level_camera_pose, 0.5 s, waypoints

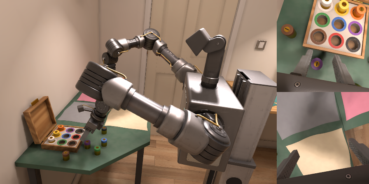R -148 491 1126, 0 100 0, 20 0 98, 110. L -218 575 766, -50 87 4, 8 0 100, 45. Base. Camera 642, 3 40 92, 100 -7 0
R463623532500600500520500598110 L446644442450587504508500600045 B500500500

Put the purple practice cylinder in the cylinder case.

L449653439453588504507500600045
